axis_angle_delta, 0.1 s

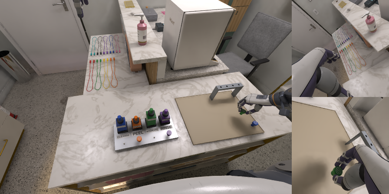R 402 -640 78, 0 -1 -100, 81 59 -1, 18, tips 15 29 124, 24 62 126, 6 62 125, -10 40 59, -21 41 54. L 619 81 560, 0 0 -100, -100 0 0, 96, tips 15 12 123, 21 -106 124, 4 -106 125, -13 -107 122, -28 -104 102. Base. Camera 124 -16 688, 62 -13 -77, -20 -98 0

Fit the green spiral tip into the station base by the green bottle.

right position: -0.2 5.5 0.5; rotation: 0.07 -0.01 1.00 6.6; gripper: 0.4; thumb: 0.1 1.8 -0.5; index: -0.2 -1.0 -0.3; middle: -0.1 -0.8 -0.4; ring: 0.0 0.1 -0.1; little: 0.0 0.1 -0.1
left position: 0.1 0.0 0.0
base: 0.0 0.0 0.0
